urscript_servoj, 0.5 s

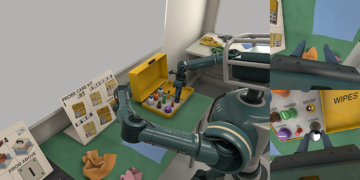R joints 104 60 -120 94 -84 72 -151, 474 -360 900, 1 0 -100, 2 -100 0, 38. L joints 98 26 -104 76 100 -82 -43, 551 141 957, 1 -1 -100, -100 1 -1, 56. Torso joints 390. Base. Camera -7 807 1753, 49 -67 -56, -81 -59 0
servoj([1.8177, 1.0506, -2.0890, 1.6340, -1.4667, 1.2571, -2.6278]) # right
rq_move(167) # right
servoj([1.7169, 0.4603, -1.8107, 1.3193, 1.7388, -1.4231, -0.7454]) # left
rq_move(125) # left
set_torso([0.390])
set_base([0.000, 0.000, 0.0000])

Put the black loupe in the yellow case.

servoj([1.7909, 1.0409, -2.0910, 1.6200, -1.4745, 1.2323, -2.6291]) # right
rq_move(174) # right
set_base([0.000, 0.000, -0.0001])
